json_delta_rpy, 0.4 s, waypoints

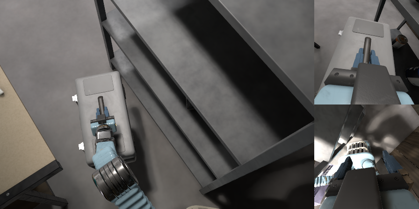R 425 -201 943, 0 0 -100, 0 -100 0, 94. L 556 587 469, 77 31 -55, 38 -92 1, 22. Camera 163 321 1743, 34 3 -94, 17 -98 3

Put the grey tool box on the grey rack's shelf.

{"right": {"position": {"x": -0.3, "y": -0.4, "z": 0.2}}, "left": {"position": {"x": -47.7, "y": -47.0, "z": 146.1}, "rotation": {"roll": 0.7, "pitch": -0.9, "yaw": -2.3}, "grip": 0.00}}
